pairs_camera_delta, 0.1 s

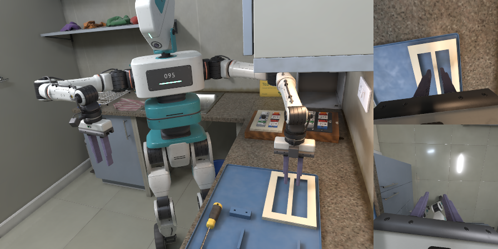R -313 136 1015, 11 91 40, -87 -11 49, 46. L 386 206 983, 10 91 39, 92 7 -39, 30. Base. Camera 666, -11 -91 -39

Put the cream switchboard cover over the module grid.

L: position x=+2 y=+16 z=+7 rotation rx=-0.1 ry=+0.1 rz=+0.0 | base forward=+0 left=+0 turn_left=+0.0
